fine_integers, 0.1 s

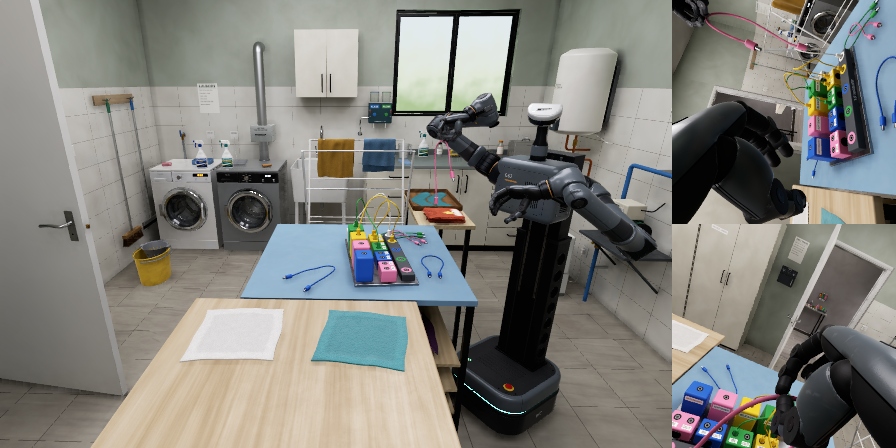R 461 -144 516, 41 3 -91, 74 -59 31, 0, tips 17 36 109, 24 50 110, 6 45 64, -14 43 56. L 531 206 322, 63 -20 -75, 0 96 -26, 36, tips 17 -20 124, 26 -73 124, 6 -73 124, -15 -73 121. Base. Camera 1643 969 736, -49 -80 -34, -85 52 0
46053,-14406,51605,26048,13238,5717,0,1712,3597,10866,2417,5010,10969,560,4501,6356,-1356,4273,5609,53075,20575,32150,-1223,24423,-3260,3633,1707,-2019,12352,2593,-7314,12428,560,-7291,12436,-1496,-7347,12065,0,0,0

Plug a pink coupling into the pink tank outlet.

46479,-14856,51380,26100,13245,5690,0,1823,4504,10440,2317,4202,10444,560,4499,6366,-1338,4213,5657,53553,20215,32018,-1214,24467,-3235,3645,1678,-1999,12378,2610,-7398,12426,560,-7261,12414,-1531,-7349,12062,2339,-83,-804
